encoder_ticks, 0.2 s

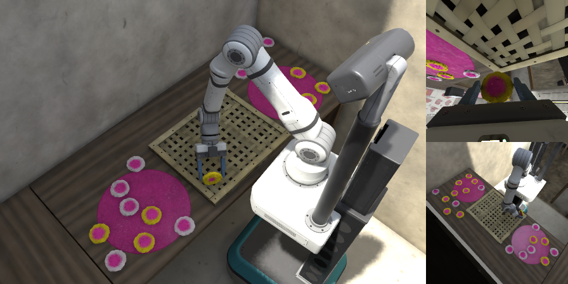R joints -13 38 131 52 51 2, 329 200 92, -47 52 -71, -64 -76 -13, 74. Torso joints 544. Base. Camera -156 822 1360, 36 -47 -80, -79 -62 1
1903,2479,3538,2636,2624,2072,74,544,0,0,2048

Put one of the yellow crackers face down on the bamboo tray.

1940,2531,3529,2660,2677,2076,72,544,0,0,2048
